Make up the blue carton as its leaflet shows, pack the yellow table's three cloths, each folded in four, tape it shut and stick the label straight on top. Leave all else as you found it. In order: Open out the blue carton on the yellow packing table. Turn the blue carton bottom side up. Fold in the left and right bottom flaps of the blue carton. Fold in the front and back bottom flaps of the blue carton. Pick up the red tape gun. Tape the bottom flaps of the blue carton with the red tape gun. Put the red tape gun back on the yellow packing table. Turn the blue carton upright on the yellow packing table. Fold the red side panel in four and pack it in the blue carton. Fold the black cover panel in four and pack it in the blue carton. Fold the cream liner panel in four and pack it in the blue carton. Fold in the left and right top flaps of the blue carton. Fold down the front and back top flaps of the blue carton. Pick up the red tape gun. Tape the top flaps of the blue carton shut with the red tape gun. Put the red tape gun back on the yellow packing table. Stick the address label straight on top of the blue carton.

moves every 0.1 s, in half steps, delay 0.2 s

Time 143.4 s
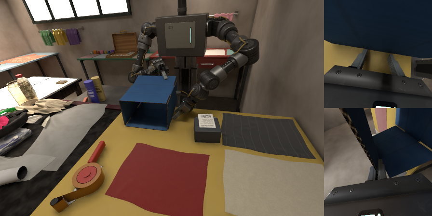C533 R500591467523523405507597525003e437615550 L509638439438577519530500596060e604554445

R502490501 L562450503492500477500e524426490
R502490501 L564452507492500477460
R495492497 L562456513494500478500
R490492493 L560464519496500482500
R488494489 L558466522497500483500
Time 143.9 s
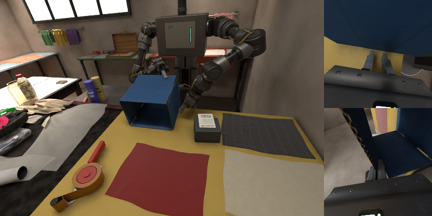C533 R500590467523523406507596525003e438615549 L521628440451586514529501596009e610539444

R490494490 L559466525497500483500
R489494492 L559464525494500484500
R489494495 L554468524496500485500
R493496495 L536480516497502490500
R497498498 L514492505
